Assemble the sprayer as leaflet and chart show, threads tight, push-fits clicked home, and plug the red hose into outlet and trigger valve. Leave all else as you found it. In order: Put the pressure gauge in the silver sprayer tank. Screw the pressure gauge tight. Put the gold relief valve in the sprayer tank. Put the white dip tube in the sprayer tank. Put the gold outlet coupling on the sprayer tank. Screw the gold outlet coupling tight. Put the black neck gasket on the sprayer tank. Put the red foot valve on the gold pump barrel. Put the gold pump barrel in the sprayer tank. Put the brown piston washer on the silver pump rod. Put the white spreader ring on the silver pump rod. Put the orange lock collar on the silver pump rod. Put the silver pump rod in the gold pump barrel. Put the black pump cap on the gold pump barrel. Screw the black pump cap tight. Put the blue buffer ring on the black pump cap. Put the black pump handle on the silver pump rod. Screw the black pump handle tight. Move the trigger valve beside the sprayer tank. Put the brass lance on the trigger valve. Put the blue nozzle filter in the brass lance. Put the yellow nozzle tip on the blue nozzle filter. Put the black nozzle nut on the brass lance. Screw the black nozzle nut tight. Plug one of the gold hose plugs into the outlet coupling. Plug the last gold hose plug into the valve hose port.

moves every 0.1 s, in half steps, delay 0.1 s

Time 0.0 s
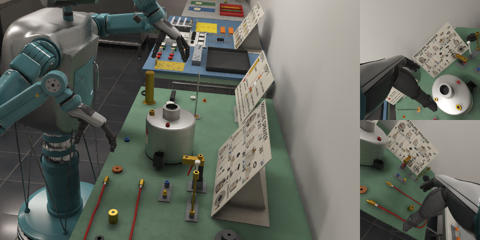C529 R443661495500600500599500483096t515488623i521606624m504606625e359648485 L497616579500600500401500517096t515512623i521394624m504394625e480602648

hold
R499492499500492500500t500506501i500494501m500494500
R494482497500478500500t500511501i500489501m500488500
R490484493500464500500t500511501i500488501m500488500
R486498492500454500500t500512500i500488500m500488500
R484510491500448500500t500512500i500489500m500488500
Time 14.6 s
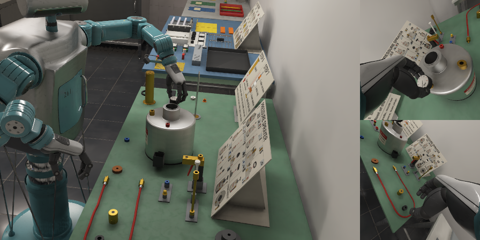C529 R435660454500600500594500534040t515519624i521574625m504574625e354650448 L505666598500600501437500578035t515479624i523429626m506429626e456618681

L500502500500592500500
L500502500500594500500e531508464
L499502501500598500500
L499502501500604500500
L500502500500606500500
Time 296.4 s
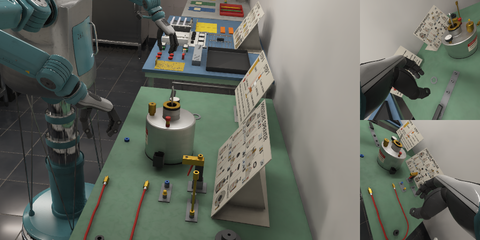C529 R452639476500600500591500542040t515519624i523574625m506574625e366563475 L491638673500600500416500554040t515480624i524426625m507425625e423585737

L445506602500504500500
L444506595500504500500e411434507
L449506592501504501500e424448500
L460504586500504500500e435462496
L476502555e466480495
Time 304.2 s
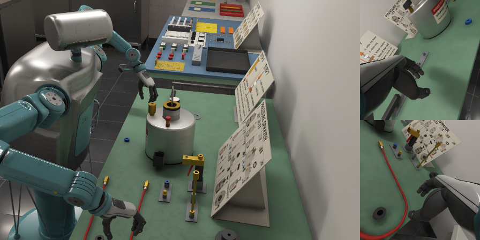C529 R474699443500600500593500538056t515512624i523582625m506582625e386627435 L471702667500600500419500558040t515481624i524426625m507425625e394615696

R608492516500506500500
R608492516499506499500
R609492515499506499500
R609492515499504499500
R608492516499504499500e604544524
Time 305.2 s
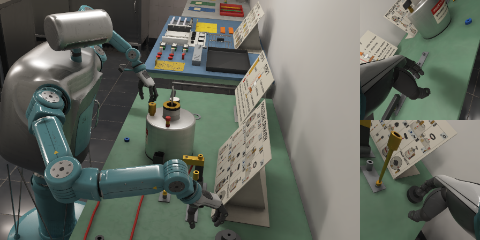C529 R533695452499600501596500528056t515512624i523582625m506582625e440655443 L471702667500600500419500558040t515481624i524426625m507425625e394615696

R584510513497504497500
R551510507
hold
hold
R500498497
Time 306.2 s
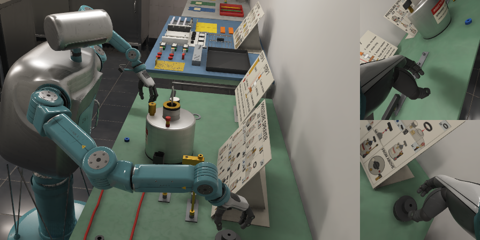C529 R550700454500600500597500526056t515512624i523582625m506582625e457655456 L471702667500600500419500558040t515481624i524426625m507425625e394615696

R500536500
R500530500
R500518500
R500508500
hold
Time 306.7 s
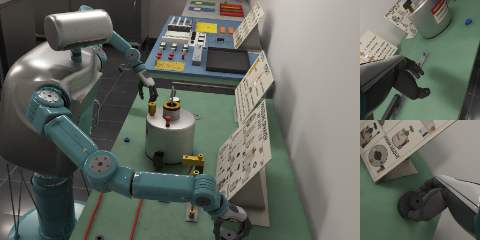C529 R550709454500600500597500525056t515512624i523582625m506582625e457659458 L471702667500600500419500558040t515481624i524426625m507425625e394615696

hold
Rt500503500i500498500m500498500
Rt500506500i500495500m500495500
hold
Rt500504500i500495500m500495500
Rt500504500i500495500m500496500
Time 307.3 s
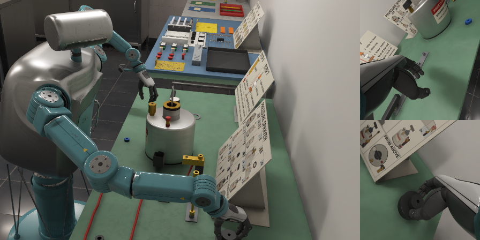C529 R550709454500600500597500525046t515517624i523578625m506578625e457659458 L471702667500600500419500558040t515481624i524426625m507425625e394615696

Rm500496500
Rt500503500i500496500m500496500
Rt500504500i500496500m500496500
Rt500499500i500496500m500501500
Rt500499500i500501500m501500500
Rt500505500i500499500m500498500
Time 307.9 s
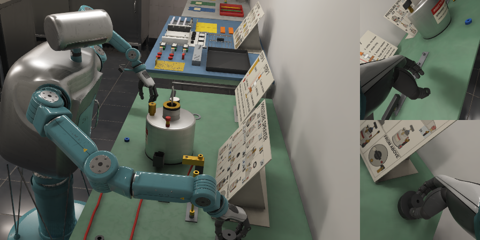C529 R550709454500600500597500525038t515519624i524572625m506573625e457659458 L471702667500600500419500558040t515481624i524426625m507425625e394615696

Rt501511498i500497499m500495499
Rt501510499
Rt500509498i500495499m500494498
hold
Rt500509499
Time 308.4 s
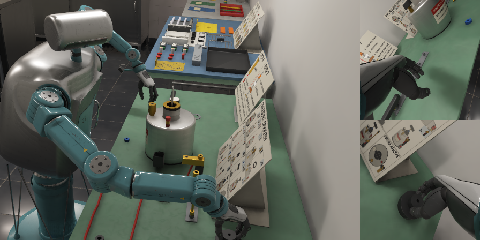C529 R550709454500600500597500525036t515521624i524572625m507572625e457659458 L471702667500600500419500558040t515481624i524426625m507425625e394615696

hold
R500498500t501510498i499495499
R500482500
R500466500t501511498
R500470500
Rt501512498i499494499m500494499
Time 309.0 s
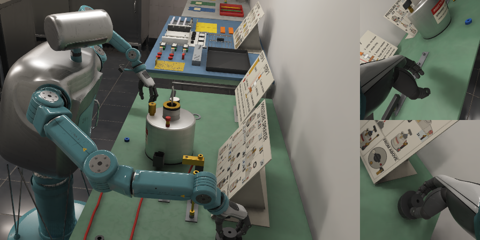C529 R550705454500600500597500525036t515521624i524571625m507572625e457658457 L471702667500600500419500558040t515481624i524426625m507425625e394615696

hold
hold
R500498500m499493498
hold
hold
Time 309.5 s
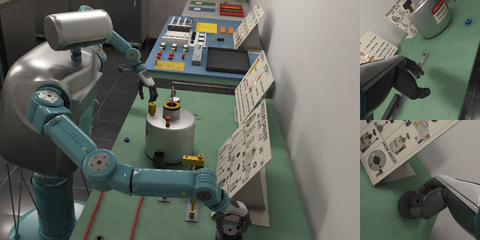C529 R550704454500600500597500525036t515521624i524571625m507572625e457657457 L471702667500600500419500558040t515481624i524426625m507425625e394615696

R500498500
hold
hold
hold
R463490504e458498460
R425478507
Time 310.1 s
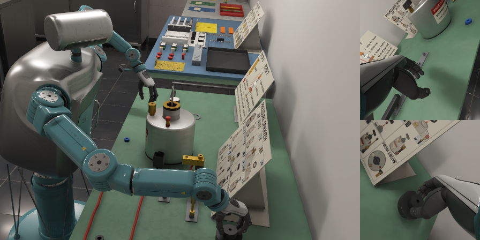C529 R549703454500600500597500525036t515521624i524571625m506571625e457657457 L471702667500600500418500558040t515481624i524426625m507425625e394615696

R403474507
R398472512
R425480509
R463490504
hold
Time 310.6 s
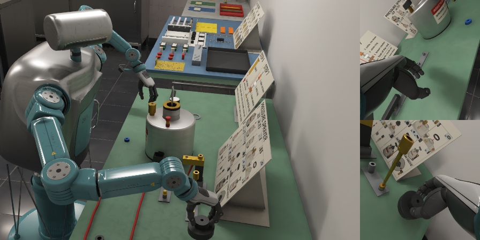C529 R528697456501600499597499525035t515521624i524571625m506571625e434655440 L471702667500600500419500558040t515481624i524426625m507425625e394615696

hold
hold
R500494500 L500494500
R500484500e502494504 L500486500e493492502
R500470500e500486508 L500474500500500497500e492482506
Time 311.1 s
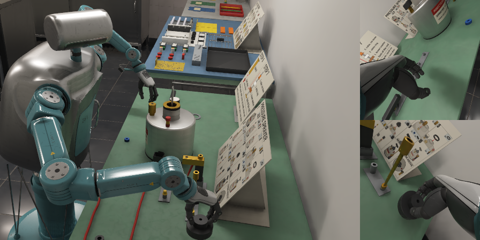C529 R527697456500600500597500525035t515521624i524571625m506571625e434655440 L471701667500600500418500558040t515481624i524426625m507425625e394615696

R499458499e499476513 L499462501e493472507
R499450499499500499500e499472513 L497452500e492466506
R500450500e500470514 L499450499e492464506
R500452500e500468514 L500452500e496464507
R499456501e500464514 L500458500e499464507
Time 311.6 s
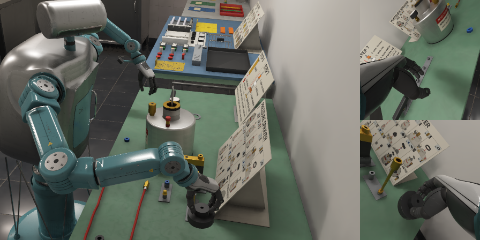C529 R527684456501600500597499525035t515521624i524571625m506571625e434649443 L471689667501600500419501558040t515481624i524426625m507425625e392608697

R499458501e499464513 L499460501e499464507
R500458500e500464514 L500458500e499464507
R500458500e500462514 L500456500e499462507
R500458500e500460514 L500456500e500460506
R500454500e503460514 L500454500e499460504
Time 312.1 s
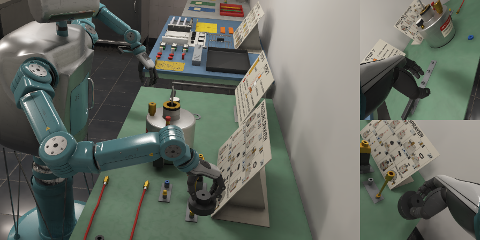C529 R527673456501600500597499525035t515521624i524571625m506571625e434639447 L471678667501600500419501558040t515481624i524426625m507425625e391598699

R501458499t500513498i499493499m501494498e502462513 L501460501e500464506
R501462501e502464513 L501462501e500466506
R500464500e502464513 L500462500e500466506
R500460500e502464516 L500460500e500464506
R500458500e502462516 L500458500e500460506
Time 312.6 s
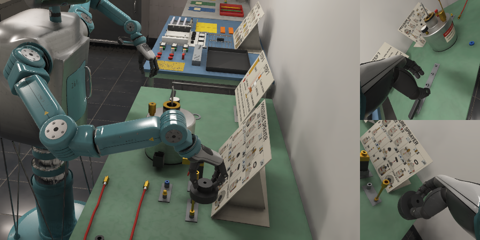C529 R527662456501600500597499525035t514521624i524571625m507571625e434629450 L471667667501600500419501558040t515481624i524426625m507425625e391588701

R501458501e505460515 L500456500e502460504
R500462500e503462517 L500462500e503462506
R500474500e503466517 L500472500e509466505
R500486500e503482514 L500484500499500501500e508476500
R501496501
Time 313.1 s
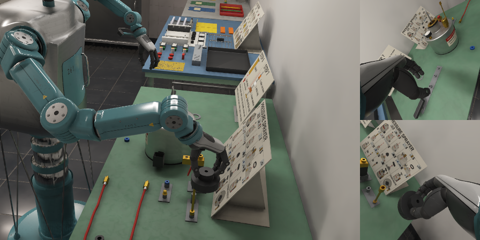C529 R527653456501600500597499525035t514521624i524571625m507571625e435619455 L471657667501600500419501558040t515481624i524426625m507425625e391577702

L501500499
hold
R500496500500500500500
hold
B500503500
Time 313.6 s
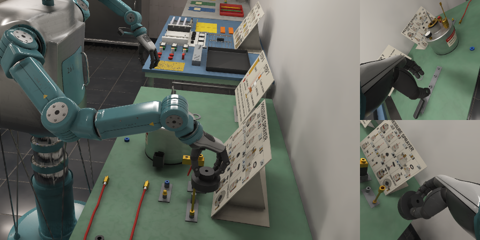C529 R528653456501600500597499525035t514521624i524571625m507571625e435619456 L471657667500600499418500558040t515481624i524426625m507425625e392576702

B500513500
B500528500
Rt502513498i499494499 L500502506500500500500 B500542500
B500551500
B500554501
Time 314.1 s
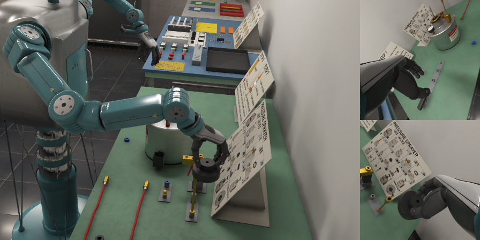C529 R529653470501600500597499525035t515521624i524571625m507571625e436619467 L472657681500600500419500558040t515481624i524426625m507425625e393576713

L500500500 B500551501
B500543500
B500530500
R498500496501500501500 B500514500
hold
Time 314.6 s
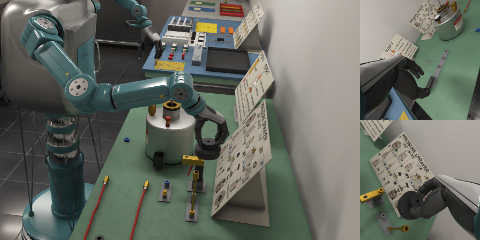C529 R531652494501600499597500525035t515521625i524571625m507571625e439619492 L474658705500600499418500558040t515481624i524426625m507425625e395576739

hold
hold
hold
hold
hold
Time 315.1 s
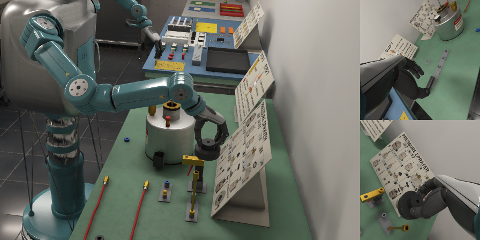C529 R531652493500600500597500525035t515521625i524571625m507571625e439618493 L474657704500600500418500558040t515481624i524426625m507425625e395576739

R495468511500488500500
R490440529500476500500
R483446550500456500500
R477472569500440500500
R476484579500432500500
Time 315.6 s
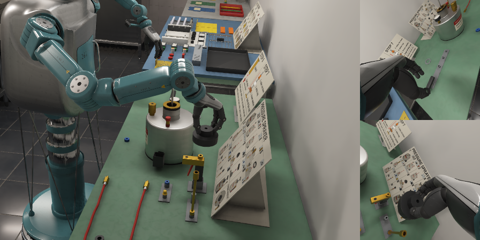C529 R528643501500600500588500547036t515521625i524571625m507571625e440615493 L474657704500600500418500558040t515481624i524426625m507425625e395576739

R474486580500430500500
R473486581500430500500
R471486580500430500500
R473486579501430501500
R474486580501430501500
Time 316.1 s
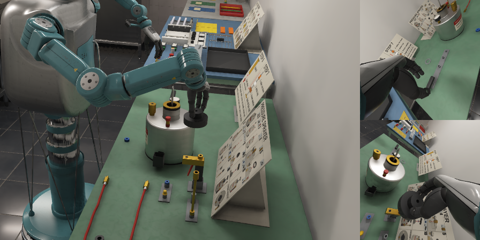C529 R521640522501600500542500591036t515521625i524571625m507571625e446615498 L474657704500600500418500558040t515481624i524426625m507425625e395576739

R473486581500430500500
R474484580500430500500
R474484580501430501500e537472548
R474484580501430501500e533462544
R473486579500432500500e531456543
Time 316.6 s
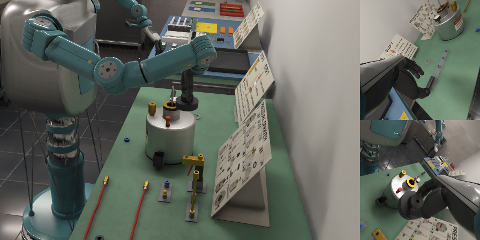C529 R514636544501600501478499598036t515521625i524571625m507571625e456610510 L474657704500600500418500558040t515481624i524426625m507425625e395576739

R473486579500432500500e528456549
R473484579500432500500e531452557
R474484580500432500500e529452566
R474484580500430500500e525452576
R474488577501432501500e519446579
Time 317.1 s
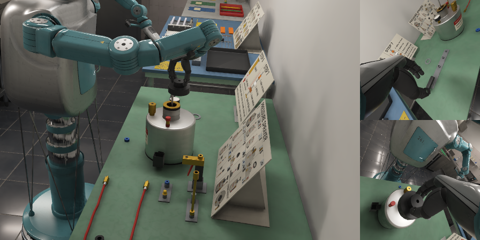C529 R507632565501600501424500565036t515521625i524571625m507571625e464598524 L474657704500600500418500558040t515481624i524426625m507425625e395576739

R475496570500440500500e514450573
R481504559500450500500e506464566
R488506533500470500500e503480541
R498504511
hold
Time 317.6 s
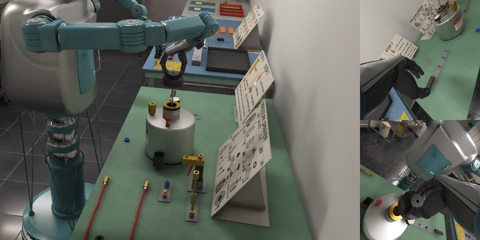C529 R502632579500600501404499527036t515521625i524571625m507571625e467587542 L474657704500600500418500558040t515481624i524426625m507425625e395576739

R500500500500500500500
R500502500
R501512499
R501524499
R503530497499500501500
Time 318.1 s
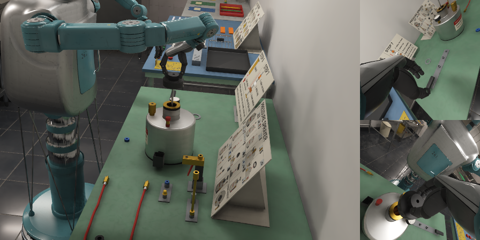C529 R502634579500600501404499527036t515521625i524571625m507571625e467588542 L474657704500600500418500558040t515481624i524426625m507425625e395576739

R503530497497500500500
R501518499
R500506500
hold
hold
R500506500500500506500
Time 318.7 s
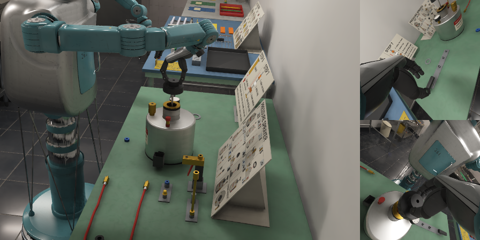C529 R502639579500600500404499527036t515521625i524571625m507571625e467591543 L474657704500600500418500558040t515481624i524426625m507425625e395576739

R501512499502500510500e502502527
R500514500e503498520
R501512501e502504507
R500514500500500500500e500508503
R500516500
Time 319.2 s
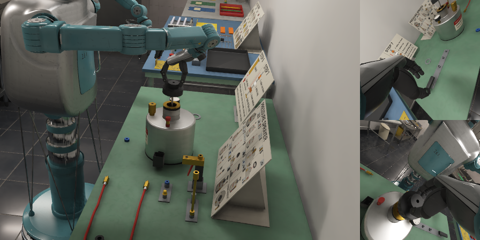C529 R502641579495600501404495527036t515521625i524571625m507571625e467592546 L474657704500600500418500558040t515481624i524426625m507425625e395576739

hold
hold
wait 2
R500500500
R499502499
hold
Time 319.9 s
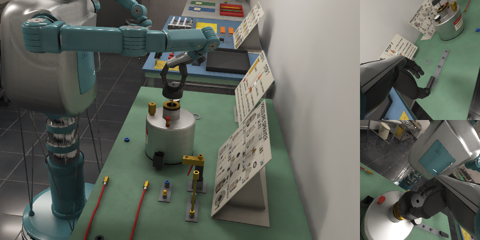C529 R502643579495600501404495527036t515521625i524571625m507571625e467593547 L474657704500600500418500558040t515481624i524426625m507425625e395576739

hold
hold
R500518500499500499500
R499538501496500496500
R500546503497500494500
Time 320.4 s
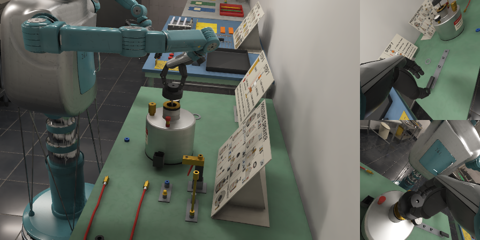C529 R502645579495600500404495527036t515521625i524571625m507571625e467594546 L474657704500600500418500558040t515481624i524426625m507425625e395576739

R501542501497500494500
R500526500
R500508500499500499500
hold
hold
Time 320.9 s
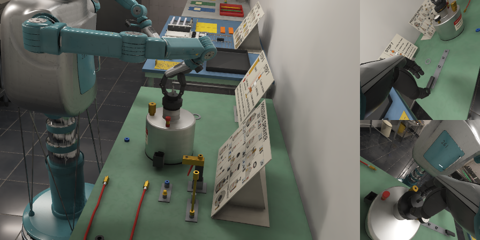C529 R502654579499600498404499527036t515521625i524571625m507571625e467598545 L474657704500600500418500558040t515481624i524426625m507425625e395576739

hold
hold
R499498501t502513497m500495499
hold
hold
R500500500
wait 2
R500504500
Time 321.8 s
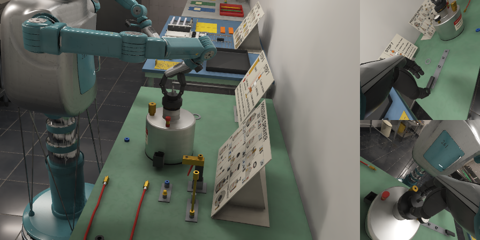C529 R502653579499600498404499527035t516521624i524571625m507572625e467597545 L474657704500600500418500558040t515481624i524426625m507425625e395576739

R500510500501500501500
R500512500
R500514500
R500514500
R500512500
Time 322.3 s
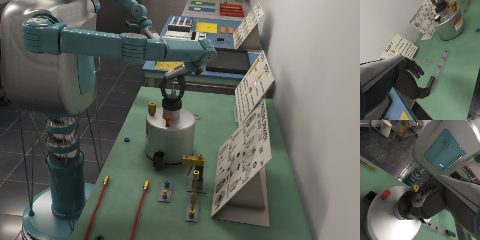C529 R502656579498600499404499527036t516521624i524571625m507572625e467599546 L474657704500600500418500558040t515481624i524426625m507425625e395576739

hold
hold
R503504500500548500500e498498446
R504504498500598500500
R503504497501618501500e474498361
